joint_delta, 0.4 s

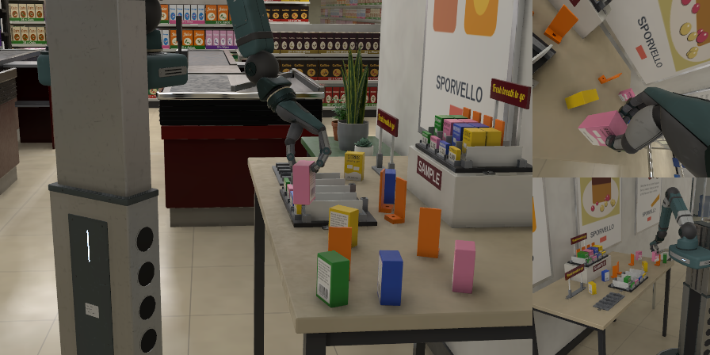R joints 101 47 114 -23 -31, -48 -545 1027, -33 -10 -94, 23 -97 2, 32, tips 15 22 125, 21 69 125, 4 69 125. Torso joints 859. Base. Camera -1304 -1198 1348, 83 50 -24, 51 -86 1

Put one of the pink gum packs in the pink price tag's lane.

R499490526487501485t500508499i500495499m500497499 B500500500
